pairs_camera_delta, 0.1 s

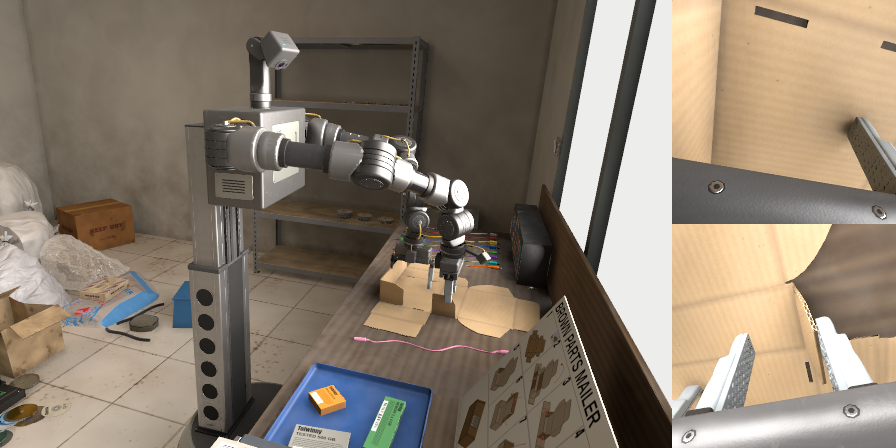R 320 194 1265, 3 93 37, -41 35 -84, 50. L 245 188 1474, -4 97 23, 92 12 -37, 110. Base. Camera 611, 3 -96 -29

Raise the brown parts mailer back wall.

R: position x=+14 y=+3 z=+13 rotation rx=+0.1 ry=+1.0 rz=-1.6 grip=-1 | L: position x=+3 y=+16 z=+5 rotation rx=+0.0 ry=-0.3 rz=+1.6 | base forward=+0 left=+0 turn_left=+0.0
